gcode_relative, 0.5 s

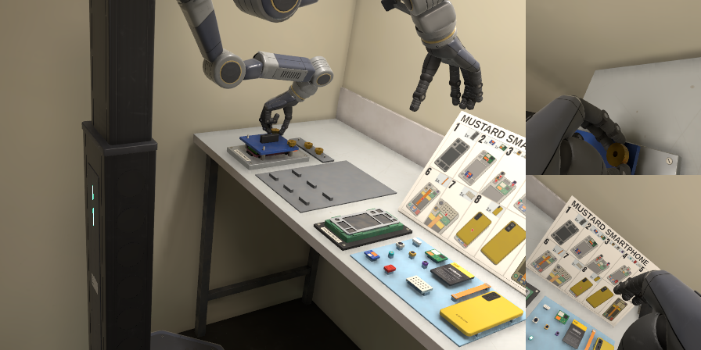R 355 -416 381, 0 0 -100, 100 0 0, 96, tips 15 -12 123, 21 106 124, 4 106 125, -13 107 122, -28 104 102. L 466 264 61, 1 0 -100, 67 -74 1, 20, tips 15 -28 125, 24 -63 126, 6 -63 126, -10 -41 66, -22 -39 59. Base. Camera -490 -1119 679, 51 75 -42, 85 -51 10

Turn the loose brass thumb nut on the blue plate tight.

T1 G91 G1 X0.0 Y-0.1 Z0.0
T2 G91 G1 X-0.1 Y0.5 Z-0.5 A-0.1 B0.2 C-39.3 S2.7
T2 M100 (thumb) 2.3 -18.0 -5.7
T2 M100 (index) -1.8 8.3 -3.3
T2 M100 (middle) 0.0 4.5 -3.4
T2 M100 (ring) 0.0 0.0 -4.2
T2 M100 (little) 0.8 -0.2 -2.5
